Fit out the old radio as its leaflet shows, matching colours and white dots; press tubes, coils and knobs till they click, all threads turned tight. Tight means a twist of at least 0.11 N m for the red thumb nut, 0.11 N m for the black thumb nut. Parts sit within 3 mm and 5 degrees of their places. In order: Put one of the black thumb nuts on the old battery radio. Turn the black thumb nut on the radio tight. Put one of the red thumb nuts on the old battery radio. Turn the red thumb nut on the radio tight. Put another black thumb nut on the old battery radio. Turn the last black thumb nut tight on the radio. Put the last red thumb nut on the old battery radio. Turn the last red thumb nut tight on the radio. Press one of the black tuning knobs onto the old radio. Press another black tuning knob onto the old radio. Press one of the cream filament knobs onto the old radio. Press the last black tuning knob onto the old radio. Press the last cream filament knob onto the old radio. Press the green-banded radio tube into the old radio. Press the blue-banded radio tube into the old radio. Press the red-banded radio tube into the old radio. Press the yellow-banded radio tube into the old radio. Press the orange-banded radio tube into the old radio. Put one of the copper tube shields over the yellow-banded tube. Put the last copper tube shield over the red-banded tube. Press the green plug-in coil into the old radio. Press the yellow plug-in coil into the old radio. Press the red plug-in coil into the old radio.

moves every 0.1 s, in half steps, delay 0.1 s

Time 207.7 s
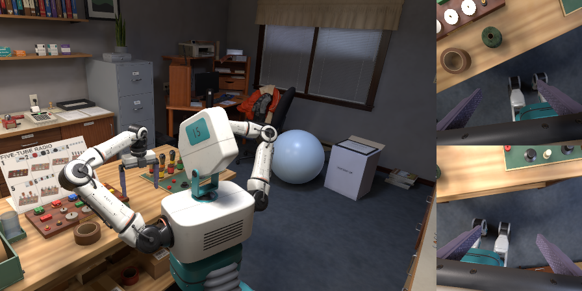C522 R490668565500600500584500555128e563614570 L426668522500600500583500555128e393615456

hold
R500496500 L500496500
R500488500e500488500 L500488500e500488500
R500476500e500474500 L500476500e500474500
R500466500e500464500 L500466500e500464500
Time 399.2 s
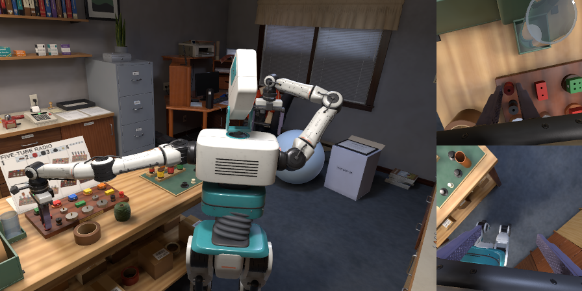C522 R568623604500600500600500494128e630570564 L324711512500600500421500561033e398632501

L500500500500392500500
L500500500500394500500e502504500
L500500500500394500500
L500500500502392500500
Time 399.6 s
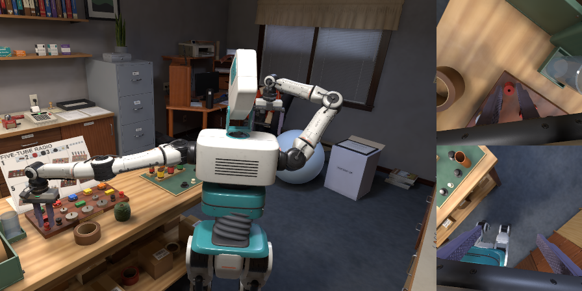C522 R568623604500600500600500494128e630570564 L324711513500600500401500484033e397632502

L500500498500392500500
L500500500500392500500
L500500500500392500500e502500498
L500500500500392500500
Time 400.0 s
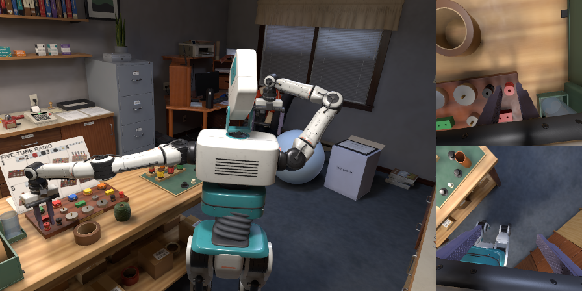C522 R568623604500600500600500494128e630570564 L324711512500600500445500417033e397631502

L500500500500392500500
L500500500498394500500e504502498
L500500500498394500500
L500500500500392500500
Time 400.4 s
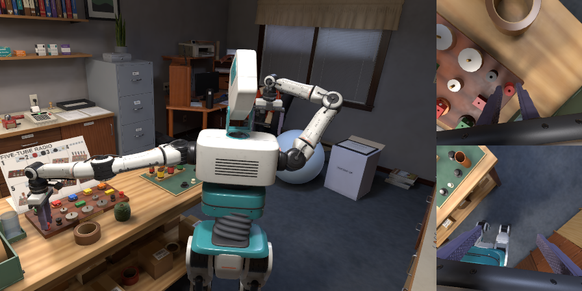C522 R568623604500600500600500494128e630570564 L324711512500600500523500403033e397631501

L500500500500392500500
L500500500500392500500
L500500500500392500500e498502500
L500500500500392500500
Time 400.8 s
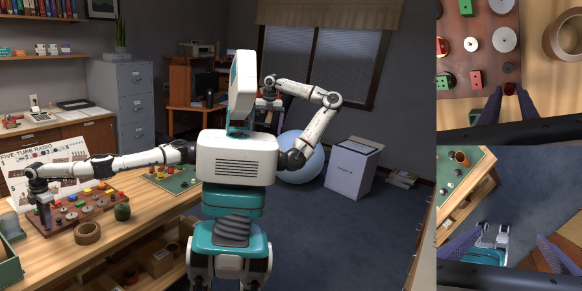C522 R568623604500600500600500494128e630570564 L324711512500600500587500451033e397630501

L500500500500394500500
L500500500500394500500
L500500500500392500500e500500500
L500500500500392500500
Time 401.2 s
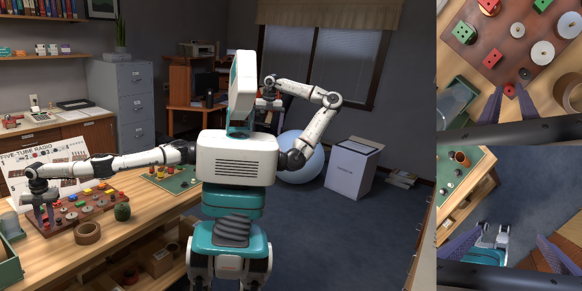C522 R568623604500600500600500494128e630571564 L324711512500600500595500531033e397630501

L500500500500392500500
L500500500500400498500
L500498500500438500500e498504500
hold
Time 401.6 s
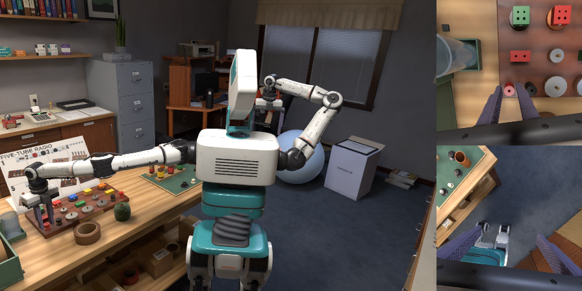C522 R568623604500600500600500494128e630570564 L324711512500600500548500588033e397629502

L502500500500498500500
hold
L500500500500500500494
hold
hold
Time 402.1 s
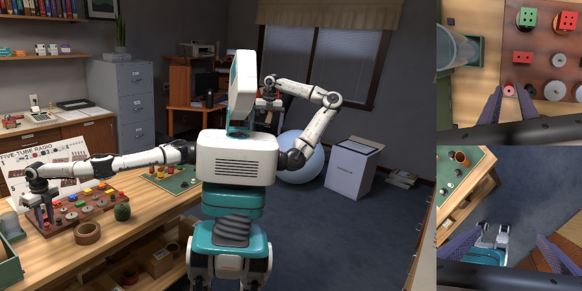C522 R568623604500600500600500494128e630570564 L324711512500600500545500589033e398630501

hold
L500500500500500500494
hold
L500500500500500500494
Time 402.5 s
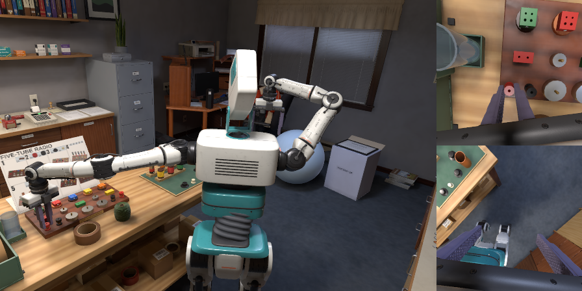C522 R568623604500600500600500494128e630570564 L324711512500600500545500589022e398630501

hold
L500500500500508500500
L500500500500546500500
L500500502500586500500
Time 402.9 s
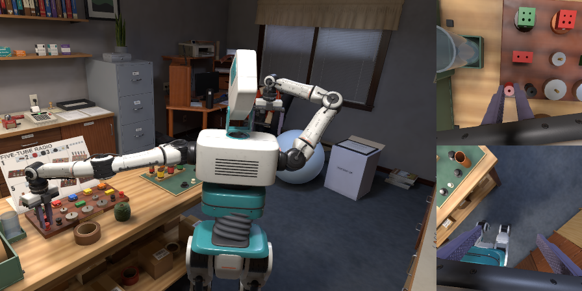C522 R568623604500600500600500494128e630570564 L324711512500600500551500586022e398630501

L500500500500602500500
L500500500500606500500
L500500500500606500500e500508500
L500500500500606500500
